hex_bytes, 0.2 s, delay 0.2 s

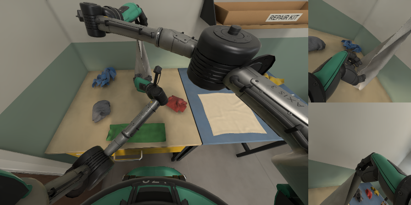R -70 161 535, 35 74 58, 38 -67 63, 0, tips 15 49 120, 22 55 125, 4 54 125, -13 50 122, -28 52 109. L -54 374 475, 12 35 93, 99 0 -13, 35, tips 15 -22 124, 21 -72 125, 4 -72 125, -13 -72 122, -28 -74 110. Base. Head 0 46. Camera 1300, 0 79 61, 100 0 0

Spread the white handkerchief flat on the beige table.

800800800800800800FFF8008008008008008008008008008008008008008008007F97FC817800800800B067FE7D27FA80081980080180F7FF800812800800811800800800800800800
